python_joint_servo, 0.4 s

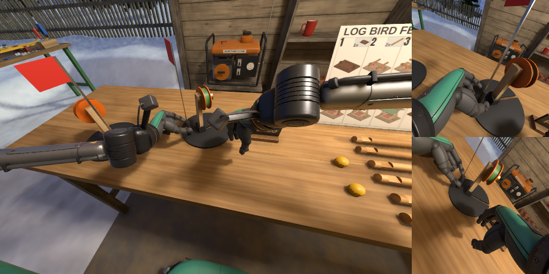R joints 129 38 -106 124 69 -62 70, 482 -7 58, -1 -1 -100, 91 42 -1, 40, tips 15 19 125, 23 74 126, 7 74 125, -10 40 66, -21 39 60. L joints 116 77 -115 140 13 -56 150, 541 168 56, 53 -60 -60, -77 -63 -5, 23, tips 15 -20 124, 15 -74 125, 6 -43 69, -10 -42 60, -22 -41 55. Torso joints 125. Base. Head 11 30. Camera 215 18 356, 67 17 -72, 19 -98 -6
right.servo_j([2.253, 0.663, -1.851, 2.170, 1.203, -1.090, 1.216])
right.gripper.move(0.040)
right.move_thumb(0.015, 0.019, 0.125)
right.move_index(0.023, 0.074, 0.126)
right.move_middle(0.007, 0.074, 0.125)
right.move_ring(-0.010, 0.040, 0.066)
right.move_little(-0.021, 0.039, 0.060)
left.servo_j([2.024, 1.351, -2.008, 2.449, 0.222, -0.969, 2.615])
left.gripper.move(0.023)
left.move_thumb(0.015, -0.020, 0.124)
left.move_index(0.015, -0.074, 0.125)
left.move_middle(0.006, -0.043, 0.069)
left.move_ring(-0.010, -0.042, 0.060)
left.move_little(-0.022, -0.041, 0.055)
torso.move(0.125)
base.move(0.000, 0.000, 0.000)
head.move(0.198, 0.516)

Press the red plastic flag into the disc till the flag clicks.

right.servo_j([2.260, 0.680, -1.848, 2.187, 1.209, -1.095, 1.214])
right.gripper.move(0.041)
right.move_middle(0.007, 0.073, 0.125)
right.move_little(-0.022, 0.040, 0.059)
left.servo_j([2.025, 1.370, -2.007, 2.452, 0.226, -0.957, 2.602])
left.gripper.move(0.025)
left.move_thumb(0.015, -0.019, 0.125)
left.move_middle(0.006, -0.043, 0.073)
left.move_ring(-0.010, -0.042, 0.064)
left.move_little(-0.021, -0.040, 0.059)
head.move(0.196, 0.517)
